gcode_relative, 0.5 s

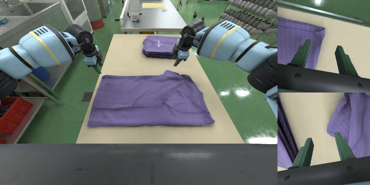R 709 -237 904, 30 1 -96, -96 -1 -30, 45. L 652 242 894, 19 -1 -98, 98 0 19, 50. Base. Head 0 55. Camera 190 0 1289, 57 0 -82, 0 -100 0

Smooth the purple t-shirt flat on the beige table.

T1 G91 G1 X5.7 Y13.5 Z-39.3 A0.0 B3.2 C-0.5 S44.5
T2 G91 G1 X5.7 Y-3.8 Z-31.7 A-0.1 B6.9 C0.0 S42.2
